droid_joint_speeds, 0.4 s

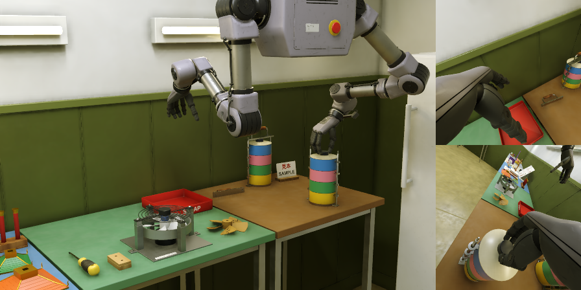R joints -31 42 118 71 -68 -73, 237 -318 217, 0 0 -100, 14 99 0, 29, tips 15 25 125, 22 68 125, 5 69 126, -12 62 122, -31 63 110. L joints -5 -4 132 12 -87 10, 424 195 381, 4 -34 -94, -100 -3 -3, 96, tips 15 12 123, 26 -105 124, 5 -106 125, -16 -106 122, -40 -102 103. Torso joints 783. Base. Camera -1318 1079 664, 85 -49 -20, -50 -86 -1

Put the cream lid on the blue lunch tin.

[0.00, 0.02, 0.01, 0.01, 0.01, 0.01, 0.67, -0.003, -0.032, 0.006, 0.003, 0.020, 0.005, 0.000, 0.014, 0.004, 0.000, 0.000, 0.000, 0.001, 0.003, 0.000, 0.00, 0.00, 0.00, 0.00, 0.00, 0.00, 0.00, 0.000, 0.000, 0.000, 0.000, 0.000, 0.000, 0.000, 0.000, 0.000, 0.000, 0.000, 0.000, 0.000, 0.000, 0.000, 0.000, 0.000, 0.000, 0.000]
